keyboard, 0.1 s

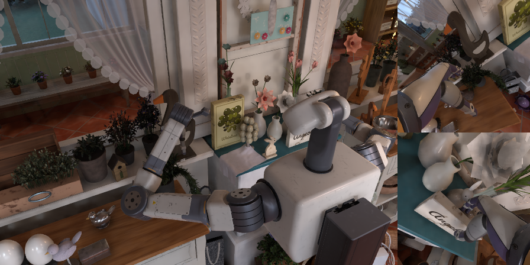R 522 1005 1488, 21 96 17, -43 -7 90, 56, tips 15 11 124, 23 82 125, 6 82 125, -10 40 66, -21 39 59. L -117 785 1069, 0 100 0, 43 0 -90, 96, tips 15 12 123, 21 -106 124, 4 -106 125, -13 -107 122, -28 -104 102. Base. Camera 2032, -2 57 82, 100 4 0

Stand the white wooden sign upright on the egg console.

R> f1
